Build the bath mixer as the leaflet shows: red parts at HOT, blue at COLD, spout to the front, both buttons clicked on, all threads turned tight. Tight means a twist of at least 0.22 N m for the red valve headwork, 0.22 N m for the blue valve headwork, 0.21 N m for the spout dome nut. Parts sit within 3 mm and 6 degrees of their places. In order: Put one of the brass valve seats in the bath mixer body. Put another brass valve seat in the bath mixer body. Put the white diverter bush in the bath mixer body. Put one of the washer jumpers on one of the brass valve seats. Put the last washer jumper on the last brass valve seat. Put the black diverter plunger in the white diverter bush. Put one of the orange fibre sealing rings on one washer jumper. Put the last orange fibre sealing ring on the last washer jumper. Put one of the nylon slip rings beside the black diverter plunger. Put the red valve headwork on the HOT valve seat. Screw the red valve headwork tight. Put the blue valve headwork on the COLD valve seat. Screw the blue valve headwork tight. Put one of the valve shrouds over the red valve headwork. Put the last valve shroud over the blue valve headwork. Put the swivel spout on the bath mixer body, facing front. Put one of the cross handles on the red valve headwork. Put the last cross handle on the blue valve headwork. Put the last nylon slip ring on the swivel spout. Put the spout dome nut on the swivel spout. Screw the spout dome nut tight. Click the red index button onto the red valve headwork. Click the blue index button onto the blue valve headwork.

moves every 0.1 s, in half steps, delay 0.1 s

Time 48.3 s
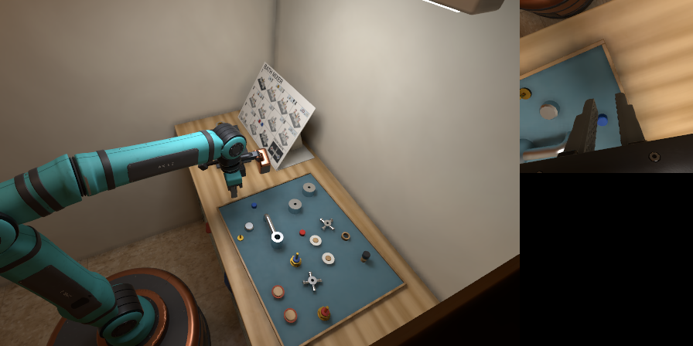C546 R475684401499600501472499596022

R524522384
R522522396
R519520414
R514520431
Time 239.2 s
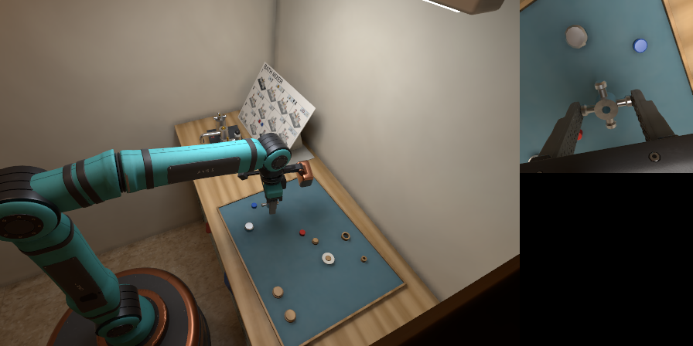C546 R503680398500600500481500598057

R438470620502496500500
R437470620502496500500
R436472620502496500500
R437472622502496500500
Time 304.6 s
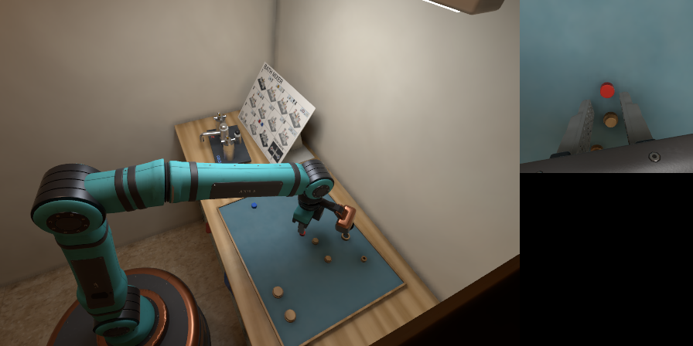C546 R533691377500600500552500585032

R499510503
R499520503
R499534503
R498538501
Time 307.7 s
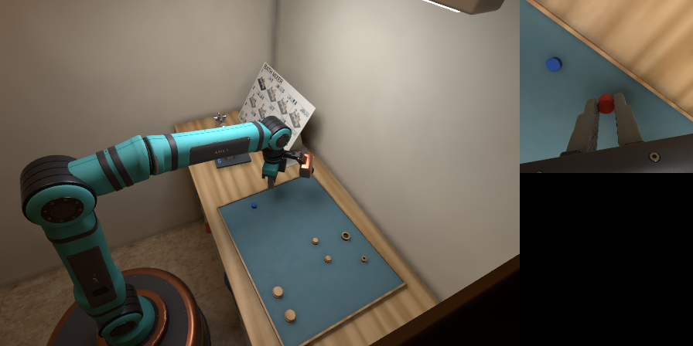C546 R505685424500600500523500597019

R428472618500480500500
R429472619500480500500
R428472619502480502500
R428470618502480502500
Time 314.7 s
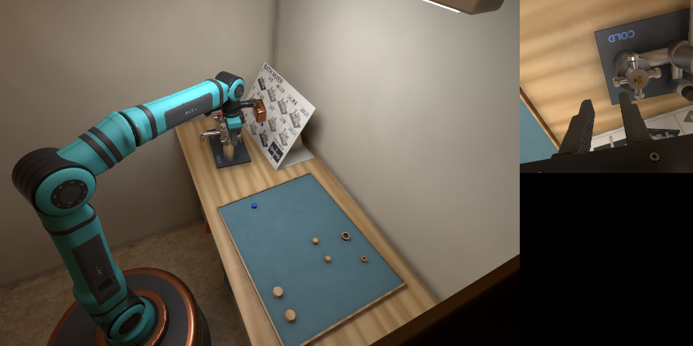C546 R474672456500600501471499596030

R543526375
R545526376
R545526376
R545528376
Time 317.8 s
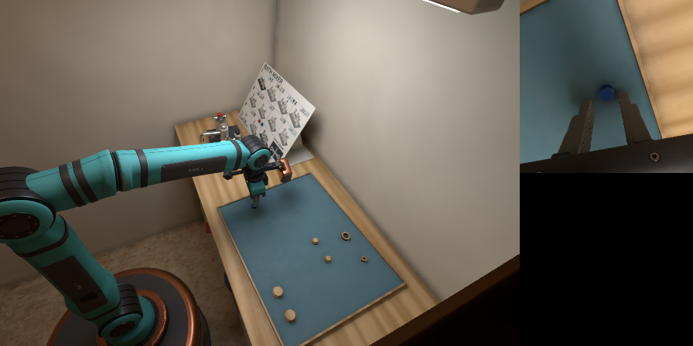C546 R492695406500600500471500596030

R498530501
R499520502
R499512502
hold
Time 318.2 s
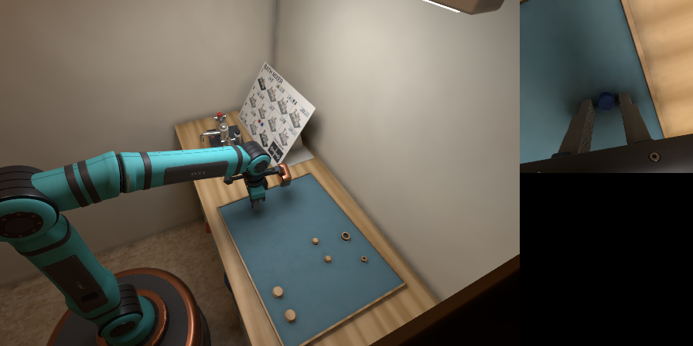C546 R492700406500600500471500596030

hold
R498502499500500500479
hold
hold
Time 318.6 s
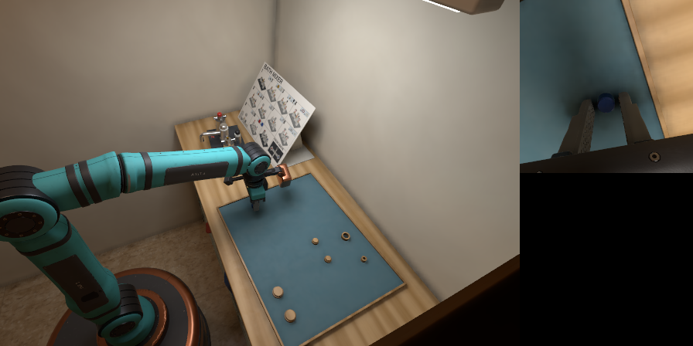C546 R492701406500600500471500596019

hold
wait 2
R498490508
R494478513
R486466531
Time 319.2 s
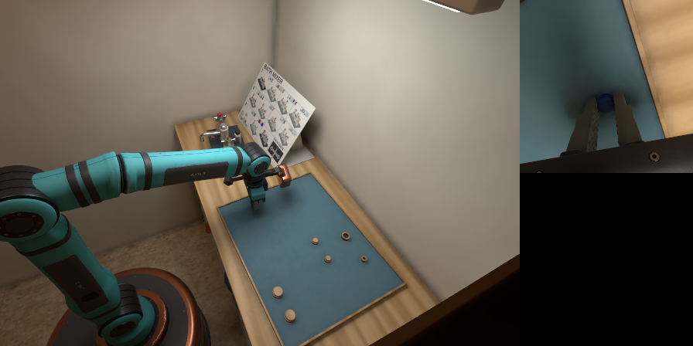C546 R492700406500600500471500596019

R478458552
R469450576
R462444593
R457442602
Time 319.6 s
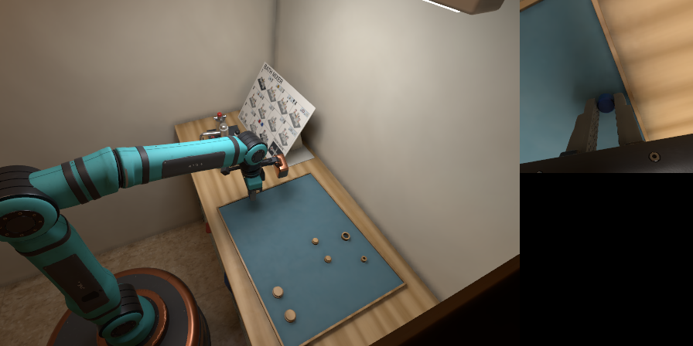C546 R488692416500600500471500596020

R456442606
R455444608
R455444610
R455446610
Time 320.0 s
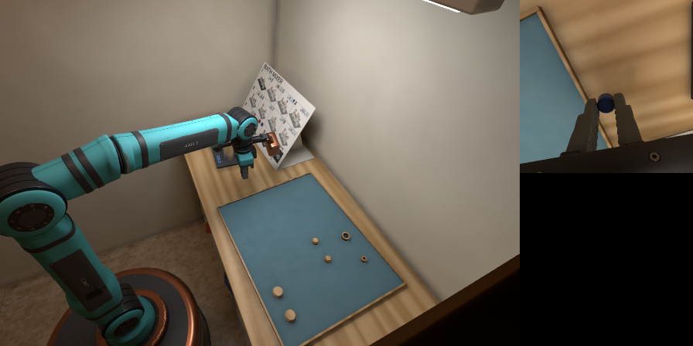C546 R481682434500600500471500596019

R455444610
R455446608
R456448606
R458452598
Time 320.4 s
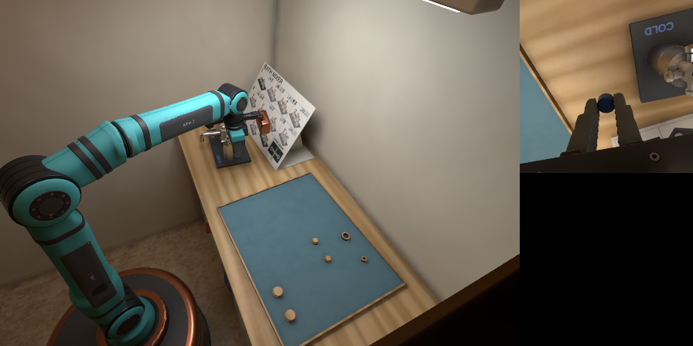C546 R474672452500600500471500596019

R463460589
R467468574
R474478559
R482490540
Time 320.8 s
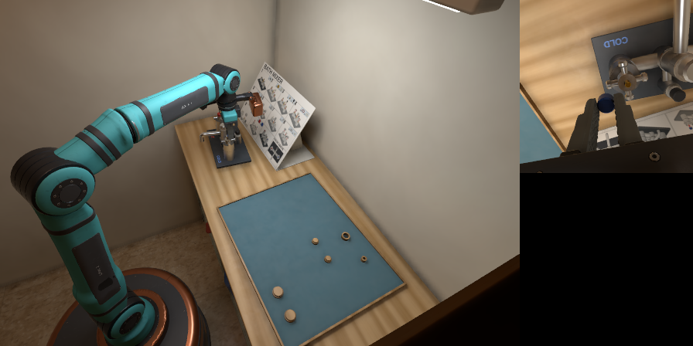C546 R468665467500600500471500596019

R489500524
hold
R496504505
hold
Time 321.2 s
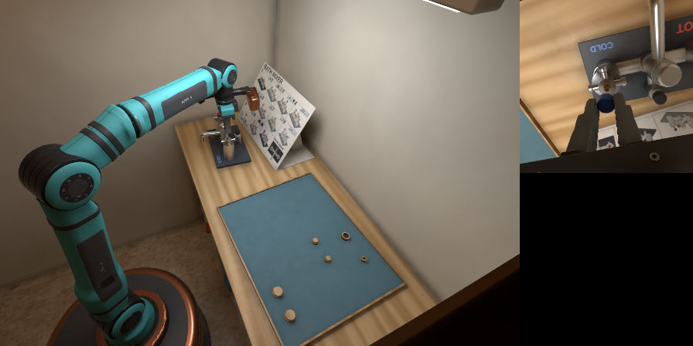C546 R466664471500600500471500596019

hold
R498508501
R498516501
R498526501
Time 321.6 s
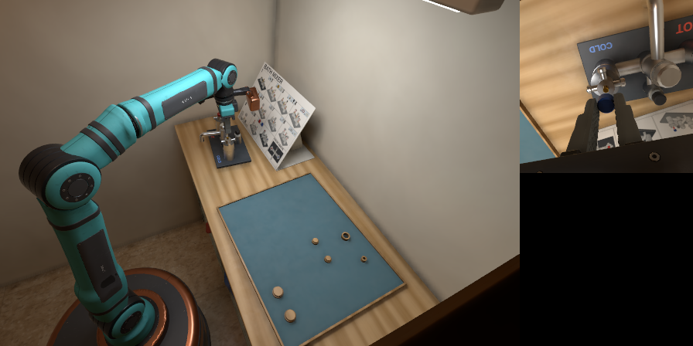C546 R466665471500600500471500596019

R498530501
R498528499
R498524499
R498518499
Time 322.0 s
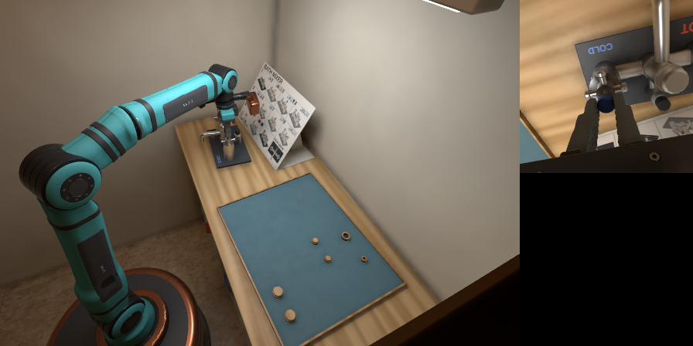C546 R466670471500600500471500596019

R498516501
R498516501
R498516501
R498516501
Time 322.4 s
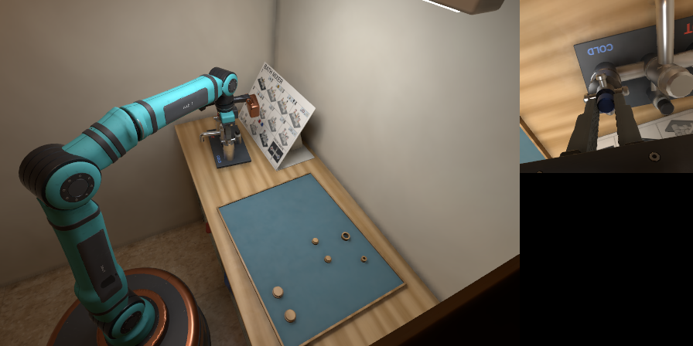C546 R466673471500600500471500596019

R498514501
R499512502
R499512502
R499512502
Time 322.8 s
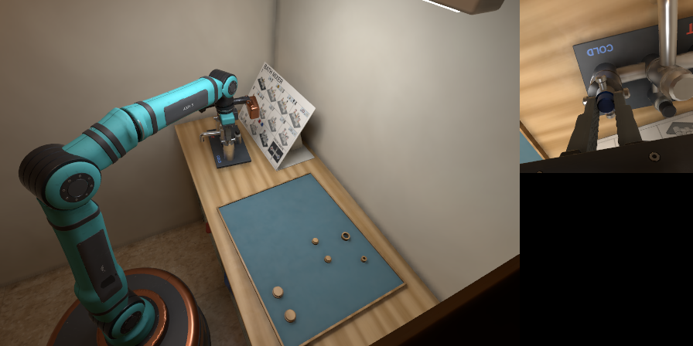C546 R466674471500600500472500596019

R499510502
R499506502
R499500502
R499496502
R499494502
hold
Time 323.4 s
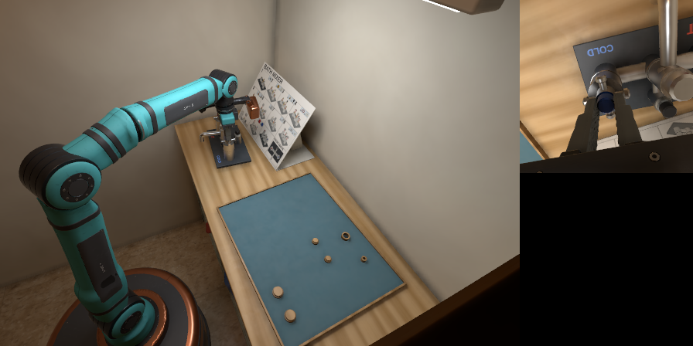C546 R466674471500600500472500596019

hold
R498500501
hold
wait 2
R498500501500500500511
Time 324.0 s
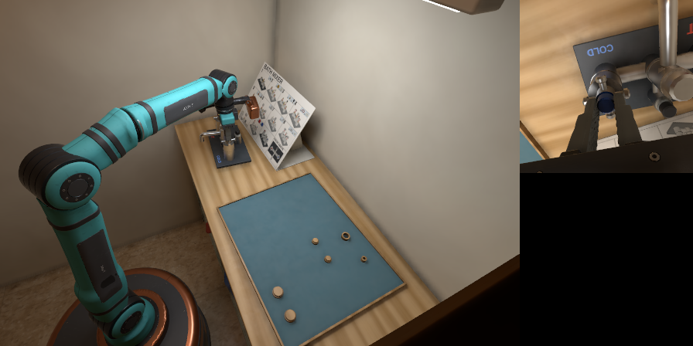C546 R466674471500600500472500596019

hold
hold
R500488500
R499470502
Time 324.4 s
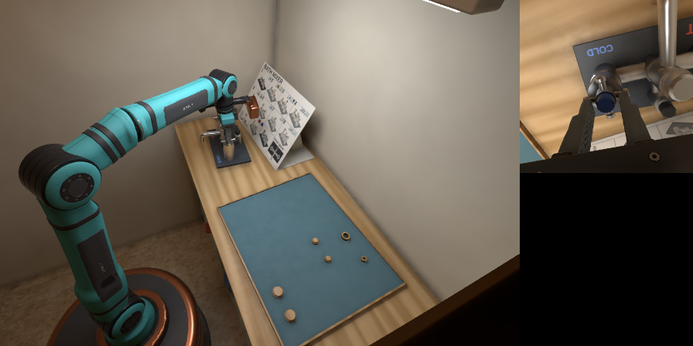C546 R465673471500600500472500596030

R492444506
R484424512500500500506
R473404519
R467390526500500500514
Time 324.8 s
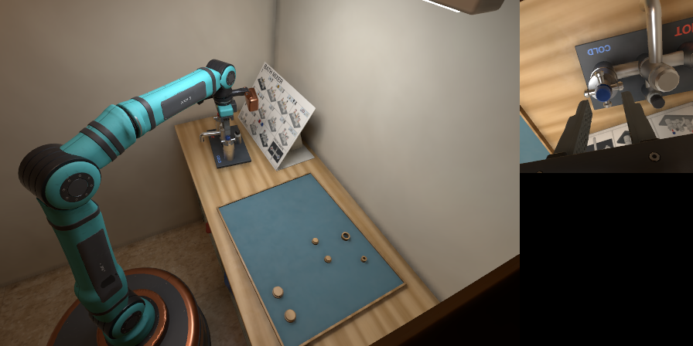C546 R464661473500600500471500596036

R465388527
R465394527500500500514
R470410523
R474426517500500500506
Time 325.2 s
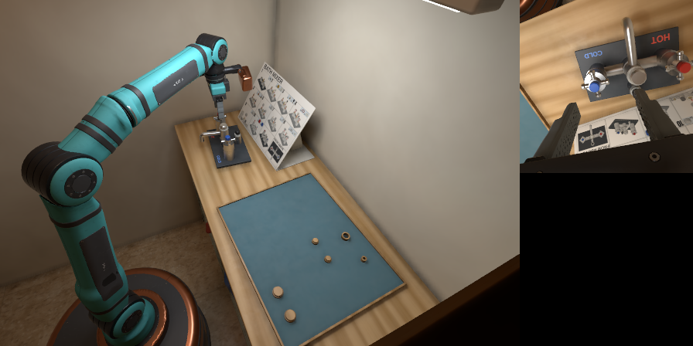C546 R458643477500600500471500596064

R481450513
R485472510
R491490508
hold
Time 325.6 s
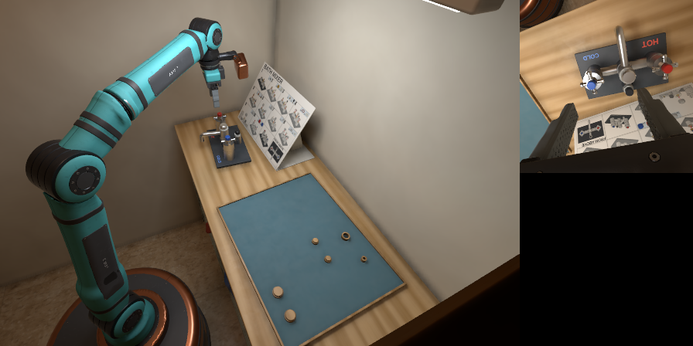C546 R456636479500600500471500596070

hold
hold
hold
hold
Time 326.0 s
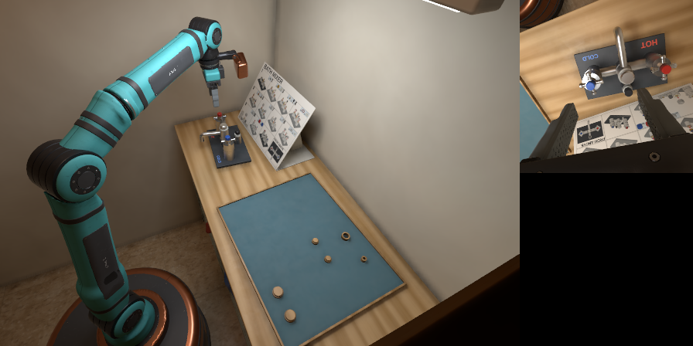C546 R455636479500600500471500596070

hold
hold
hold
hold
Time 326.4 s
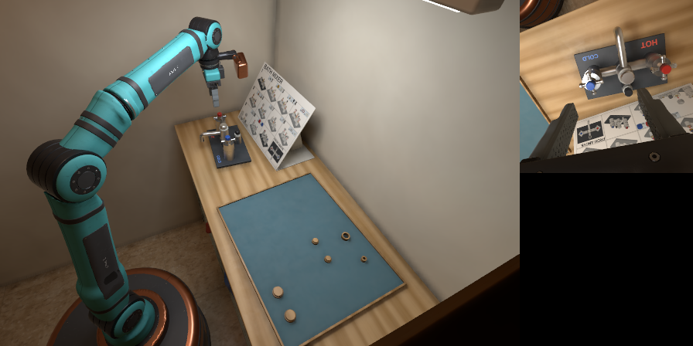C546 R456636479500600500471500596070

done
